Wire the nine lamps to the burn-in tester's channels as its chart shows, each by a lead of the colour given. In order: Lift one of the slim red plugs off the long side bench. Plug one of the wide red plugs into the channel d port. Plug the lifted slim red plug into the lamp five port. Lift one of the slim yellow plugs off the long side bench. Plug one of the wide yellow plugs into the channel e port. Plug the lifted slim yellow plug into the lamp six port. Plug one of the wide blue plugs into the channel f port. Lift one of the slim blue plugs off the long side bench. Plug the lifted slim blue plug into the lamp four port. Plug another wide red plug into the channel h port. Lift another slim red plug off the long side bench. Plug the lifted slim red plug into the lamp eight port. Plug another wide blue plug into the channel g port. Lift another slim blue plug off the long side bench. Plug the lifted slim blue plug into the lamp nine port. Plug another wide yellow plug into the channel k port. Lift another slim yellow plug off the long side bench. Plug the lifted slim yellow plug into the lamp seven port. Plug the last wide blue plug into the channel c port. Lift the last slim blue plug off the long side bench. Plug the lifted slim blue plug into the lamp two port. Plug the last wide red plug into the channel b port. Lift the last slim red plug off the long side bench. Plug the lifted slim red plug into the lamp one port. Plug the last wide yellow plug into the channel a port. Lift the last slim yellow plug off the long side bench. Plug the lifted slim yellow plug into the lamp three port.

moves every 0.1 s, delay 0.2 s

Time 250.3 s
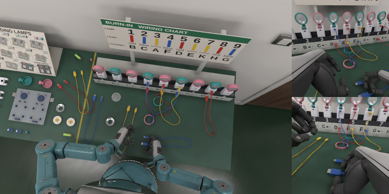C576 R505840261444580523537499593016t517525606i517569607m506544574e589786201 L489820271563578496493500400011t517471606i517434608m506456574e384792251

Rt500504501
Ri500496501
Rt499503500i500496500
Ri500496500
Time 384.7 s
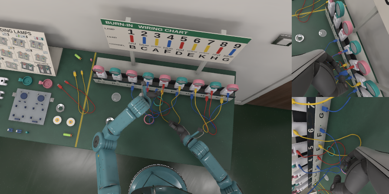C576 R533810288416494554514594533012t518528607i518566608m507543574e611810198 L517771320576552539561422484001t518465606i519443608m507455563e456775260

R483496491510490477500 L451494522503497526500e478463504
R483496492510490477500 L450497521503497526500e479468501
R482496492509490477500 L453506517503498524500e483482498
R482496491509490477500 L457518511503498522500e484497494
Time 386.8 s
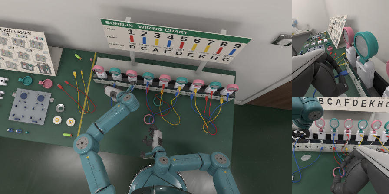C576 R505807273446579530548500588012t518528607i518566608m507543574e589789233 L462807337501586551599506488001t518465606i519444608m507455563e438767256

L502500510499500499500i504519488m500499500
L502500513499500498500t503480489
L502500512499500498500t503480488
L501499508
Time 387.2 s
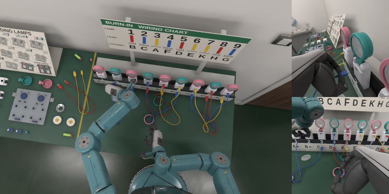C576 R505807273446579530548500588012t518528607i518566608m507543574e589789233 L462807340502587549599504488000t517465606i519444607m507455563e440766257

L501499504
hold
hold
hold
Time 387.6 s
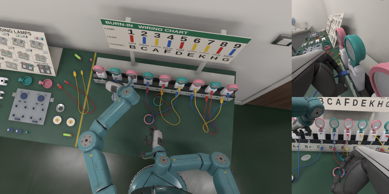C576 R505807273446579530548500588012t518528607i518566608m507543574e589789233 L463807343503587549599503488000t517465606i519444608m507455563e443766259

L500500501498500498500
L500500501497499497500
L501500501497499498500
L501500502
L500500502
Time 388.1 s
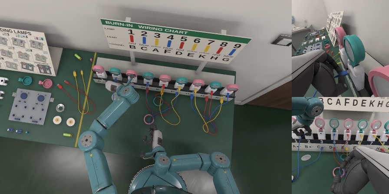C576 R505807273446579530548500588012t518528607i518566608m507543574e589789233 L463807344505589546599500488000t517465606i519444608m507455563e444765259

L500500502
L500500502
L501500503
L501500503
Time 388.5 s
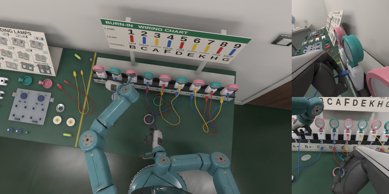C576 R505807273446579530548500588012t518528607i518566608m507543574e589789233 L463807344505589546599500489000t517465606i519444608m507455563e444765260

L501500503
hold
hold
L501499504498499499500
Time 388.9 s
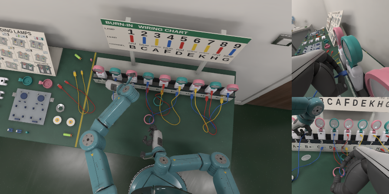C576 R505807273446579530548500588012t518528607i518566608m507543574e589789233 L463807345505589546599500489000t516465606i519444608m507455563e445765260

L501499505496499498500
L502499505
L502500505
L502500505500500500500
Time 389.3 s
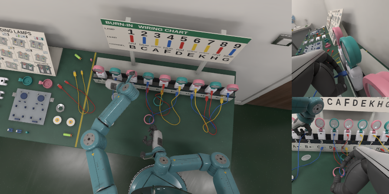C576 R505807273446579530548500588012t518528607i518566608m507543574e589789233 L463807345506590543599498490000t515464606i519444608m507455563e446764261

hold
hold
L502500505499498497500
L502500505498497495500
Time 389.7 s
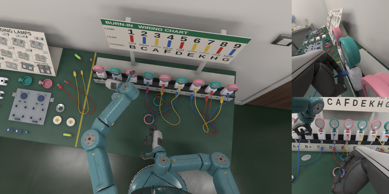C576 R505807273446579530548500588012t518528607i518566608m507543574e589789233 L463807345506590543600498490000t515464606i519444608m507455563e447764261

L502500506499498496500
L502500506
L502500507
L502500507
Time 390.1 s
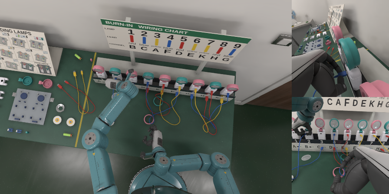C576 R505807273446579530548500588012t518528607i518566608m507543574e589789233 L464807346509591541600493494000t514464606i519444608m507455563e448764262

L502500506t507480488
hold
hold
hold
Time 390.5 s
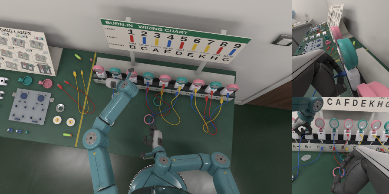C576 R505807273446579530548500588012t518528607i518566608m507543574e589789233 L464807346509591541600493494000t515464606i519444608m507455563e449764262

L500500503
L499500501t506485492i503514492
Lt502495498i501505498
Lt499500500i500499500
Lt499501500
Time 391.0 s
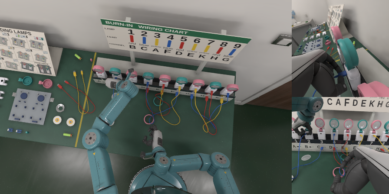C576 R505807273446579530548500588012t518528607i518566608m507543574e589789233 L464807346509590542600493493000t516465606i519444608m507455563e448764262

Lt500502500i500499500
L500501501t500503501i500499500
Lt501506499i499493499m500501502
Lt502508501i499490499m500501505
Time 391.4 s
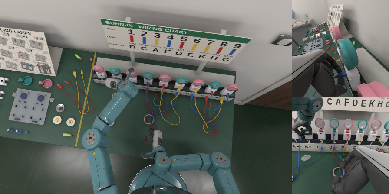C576 R505807273446579530548500588012t518528607i518566608m507543574e589789233 L464807347509590542600493493003t514466606i518442608m507455563e448764262

Lt502505500i499493500m500500506
Lt502500500i500498500m500500506
Lm500500505
Lm500501504
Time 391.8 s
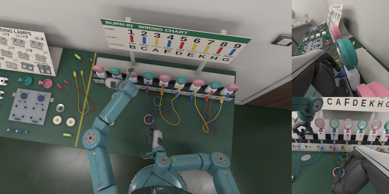C576 R505807273446579530548500588012t518528607i518566608m507543574e589789233 L464807347509591541600493493015t516474607i517433608m507455568e448764262

Lm500501503
hold
hold
R503502505500498500500 L499498499
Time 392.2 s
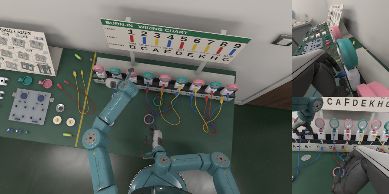C576 R505807273446579530548500588012t518528607i518566608m507543574e589789233 L464807347509591541600493493012t517472606i518434607m507457574e448764262

R508504511500495500500 L499495498
R514507520500492500500 L499489495
R517509525500489500500 L498482492
R516508522500490500500e527491503 L496479489501504500500e479492494
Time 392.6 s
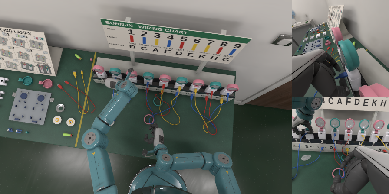C576 R507809276445579527543500590012t518528607i518566608m507543574e592789233 L464805346509591541600493493012t517472606i518434607m507457574e448764262

R511505515500493500500 L494480487502509499500
R505503507 L490485487504514499500
R501501502 L489491489506519499500
L488494489507522499500
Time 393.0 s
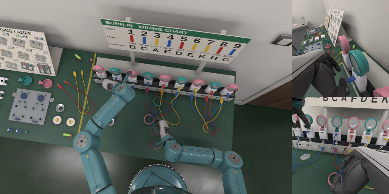C576 R513812284442579520532500595012t518528607i518566608m507543574e604786234 L461796341515589543598493481012t517472606i518434607m507457574e435761257

R500500500 L488496489507523498500
L488496490507523498500
L489496490507523499500
L489495490507522499500
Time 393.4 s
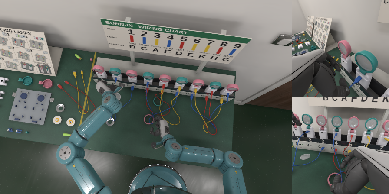C576 R513812284442579520532500595012t518528607i518566608m507543574e604786234 L457794336531584545586495449012t517472606i518434607m507457574e419760244

L490496491506519498500
L492497494504514498500
L495498497503509499500
hold
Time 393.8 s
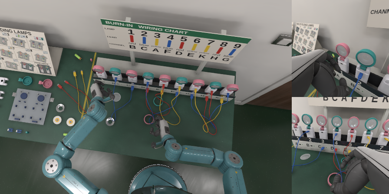C576 R513812284442579520532500595012t518528607i518566608m507543574e604786234 L453792332545579541569499428012t517472606i518434607m507457574e409756233

hold
L500500500500500500500
hold
B500501500
B500504500
B500509499
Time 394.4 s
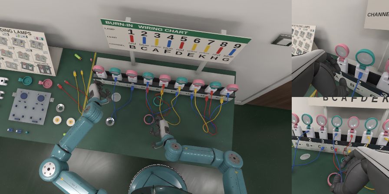C576 R513812284442579520532500595012t518528607i518566608m507543574e603786234 L453792332546579541566500425012t517472606i518434607m507457574e408756232

B499515498
B499521498
B499528498
B498534497
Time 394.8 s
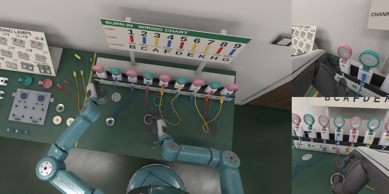C576 R509812285442579520533500595012t518528607i518566608m507543574e600786234 L449792333546579541566500425012t517472606i518434607m507457574e404756232

B498539496
B498543496
B498548496
B498553495
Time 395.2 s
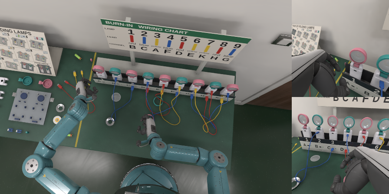C576 R494812287442579521533500594012t518528607i518566608m507543574e586786235 L434792335547579540565500424012t517472606i518434607m507457574e390756235

B498557494
B497560494
B497563494
B497566494
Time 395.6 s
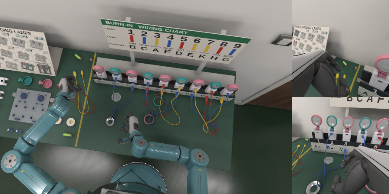C576 R469812291443579522535500594012t518528607i518566608m507543574e557786238 L410792340547579539564500423012t517472606i518434607m507457574e362756241

B497568494
B497570494
B497570494
B497571493
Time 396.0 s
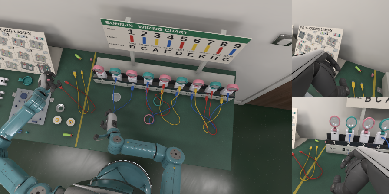C576 R441812295443579523537500593012t518528607i518566608m507543574e528786241 L383792346548579538562500422012t517472606i518434607m507457574e333756248

B497571493
B497570493
B498568494
B498567494
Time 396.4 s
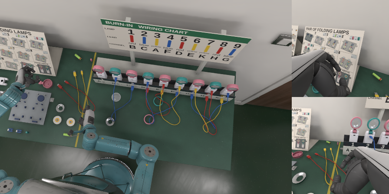C576 R412812301444579524539500592012t518528607i518566608m507543574e498786244 L355792353549579537561500421012t517472606i518434607m507457574e303756256

B497564494
B497561494
B497558495
B498555495
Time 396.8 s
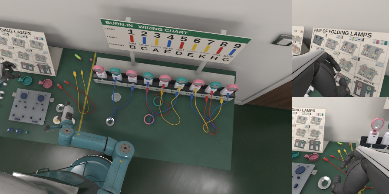C576 R385812306444579525541500591012t518528607i518566608m507543574e471786248 L329792359550579536559500419012t517472606i518434607m507457574e276756264

B498551495
B498546496
B498540496
B498535497
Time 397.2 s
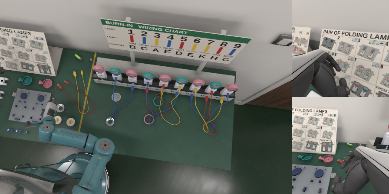C576 R366812311444579526542500591012t518528607i518566608m507543574e454786251 L311792365550579536558500419012t517472606i518434607m507457574e259756269

B499530497
B499524498
B499517498
B499511499
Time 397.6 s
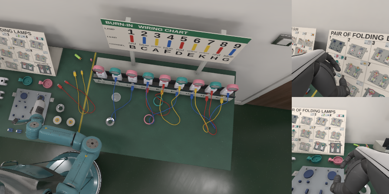C576 R352812314445579527543500590012t518528607i518566608m507543574e436786254 L297792369551579535557500418012t517472606i518434607m507457574e241756274

B500506499
hold
hold
hold
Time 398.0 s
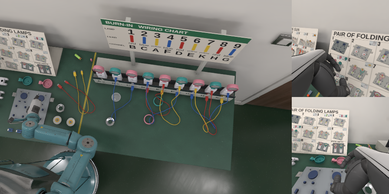C576 R349812315445579527543500590012t518528607i518566608m507543574e433786255 L295792370551579535557500418012t517472606i518434607m507457574e238756275

hold
hold
hold
hold
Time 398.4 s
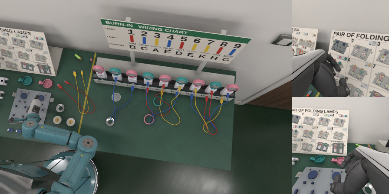C576 R349812315445579527543500590012t518528607i518566608m507543574e433786255 L295792369551579535557500418012t517472606i518434607m507457574e239756275

R499504500e492522488 L500504500e501510500
R499512500e478552471 L500513501e503527500
R500520500e467567462 L500521501e504540499
R501523501500500500500e461564461 L500523500e505545499
R501521501e458554464 L500520500e505544499
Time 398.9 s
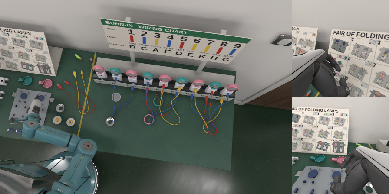C576 R349815315444579526543500590012t518528607i518566608m507543574e425804245 L295796370551579535557500418012t517472606i518434607m507457574e240765275

R500514500e457539467 L500513500e507539499
Re461521471 L500504499e508529499
R500500499 L499499499e506514499
hold
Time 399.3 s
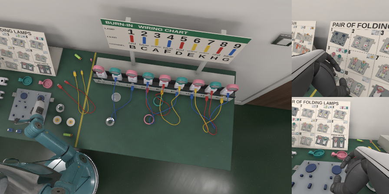C576 R349823315444579526542501591012t518528607i518566608m507543574e408821231 L295803370551579535557500418012t517472606i518434607m507457574e242782274

hold
hold
R504501504500502500500e504499504 L508501499500503500500
R511502510500504500500e514497511 L519502498500508500500
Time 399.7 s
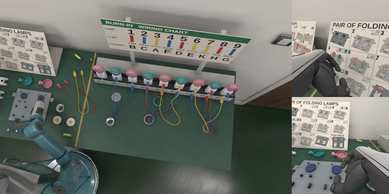C576 R349822315444579526543500590012t518528607i518566608m507543574e407821230 L295802369551579535557500418012t517472606i518434607m507457574e243783274

R521504519500506500500e526492519 L535503496500514500500
R531505527500508499500t499497500i499503500e533488524 L550504495500520500500
R537505532500510499500e526489520 L560504494500524500500
R539506534500511500500e516492514 L565505493500526500500
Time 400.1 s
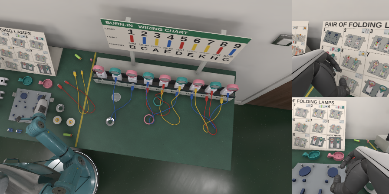C576 R356824321447579530549500587012t518528607i518566608m507543574e416818237 L306804368555579527544500410012t517472606i518434607m507457574e247785277

R539507534500511500500i500501500 L566504492500527500500
R536508532500510500500 L567504493500527499500
R529511525500508499500 L567504493500527499500
R520514517500505499500 L567504493500526500500
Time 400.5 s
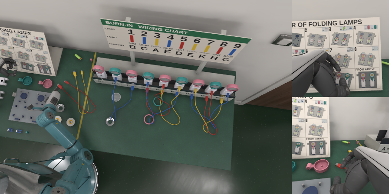C576 R373826335452579538562500579016t517525607i517569608m507543574e421815242 L334805364561579504507500400012t517472606i518434607m507457574e260789287

R510513508500503500500 L563504493500525500500
R504509503 L557504493500523500500
R500505500 L542503495500516500500
L526501497501510499500
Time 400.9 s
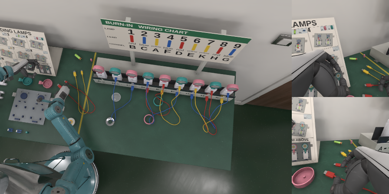C576 R380831341455580540567500574016t517525607i517569608m507543574e421814243 L359807360559579483473499404012t517472606i518434607m507457574e274789294

L512501499
L503501500500501500500
R500500500 L500500500
hold
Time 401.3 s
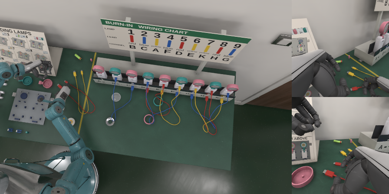C576 R380832342455580541567500574016t517525607i517569608m507543574e421814242 L372808358556579473457500410012t517472606i518434607m507457574e285788298

hold
hold
hold
R501500500
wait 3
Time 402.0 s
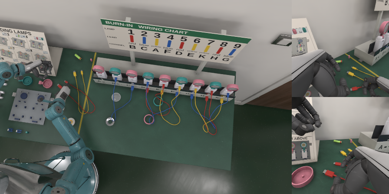C576 R380832342455580541567500574016t517525607i517569608m507543574e421814242 L372808358555579473457500410012t517472606i518434607m507457574e285788298

R499504503
R498509506
R496515510
R494518512500501500500e493495507
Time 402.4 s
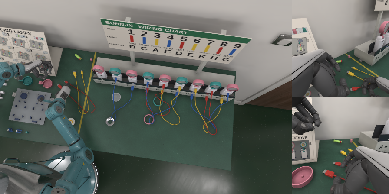C576 R380834342455580541567500574016t517525607i517569608m507543574e421814243 L371808358555579473457500410012t517472606i518434607m507457574e285788298

R493516510e495495508
R494512507e498495506
R496509504e501496505
R497509502t500503500i500498501e502497504
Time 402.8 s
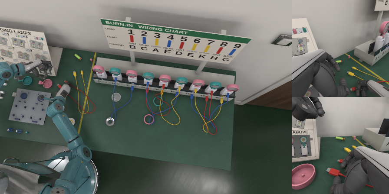C576 R378840347456580541568499574016t517525607i517568607m507543574e419813245 L371808358555579473457500410012t517472606i518434607m507457574e285788298

Rt501505500i500496501
hold
Rt500503500i500496501
Rt499502500i500495500
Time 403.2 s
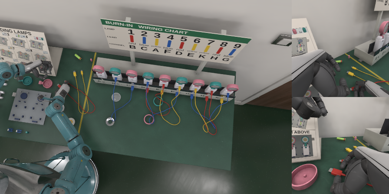C576 R377841348456579542568498573010t519529606i518564607m507543574e419811247 L371808358555579473457500410012t517472606i518434607m507457574e285788298

R501506500t499502500
Rt499503500i501496500
Rt499504500i501496501
Rt499500500i500500501
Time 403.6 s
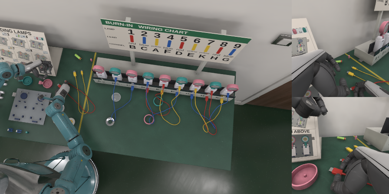C576 R377841348456579542568499574006t519531606i518560607m507543574e419811247 L371808358555579473457500410012t517472606i518434607m507457574e285788298

Rt499501499i500499499
Rt499503498i500498498m500500497
Rt499503499i500498499
Rt499503499i500497499m500500497
R501502499m500500497
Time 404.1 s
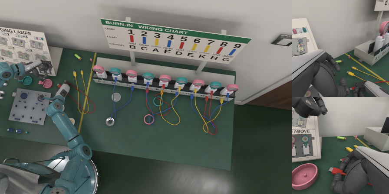C576 R376841348455579541568499574005t519532606i519559607m507543572e419811247 L371808358555579473457500410012t517472606i518434607m507457574e285788298

R501499499
R501490499t499502499m500500497
R501481500
R500479500t499500499i500497499m500500497
